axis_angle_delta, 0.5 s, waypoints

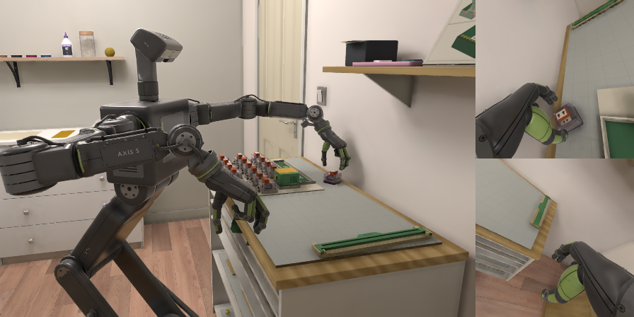R 422 -357 1001, 0 -1 -100, 94 35 0, 67, tips 14 6 125, 24 88 126, 7 88 125, -10 41 66, -21 39 59. L 589 434 942, 0 0 -100, -88 47 0, 63, tips 15 -8 124, 24 -86 125, 6 -86 125, -10 -41 66, -21 -39 60. Base. Camera 637 -1065 1339, -28 93 -24, 96 29 -1

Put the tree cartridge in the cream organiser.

right position: 0.0 0.0 0.0; rotation: -0.19 -0.98 0.03 0.1; gripper: 6.7; thumb: 0.0 0.0 0.0; index: 0.0 0.0 0.0; middle: 0.0 0.0 0.0; ring: 0.0 0.0 -0.1; little: 0.0 0.0 0.0
left position: 0.0 -0.1 -4.0; rotation: 0.00 0.10 -0.99 0.5; gripper: 6.3; thumb: 0.0 0.0 0.0; index: 0.0 -0.1 0.0; middle: 0.0 0.0 0.0; ring: 0.0 0.0 -0.1; little: 0.1 0.0 0.0
base: 0.0 0.0 0.0
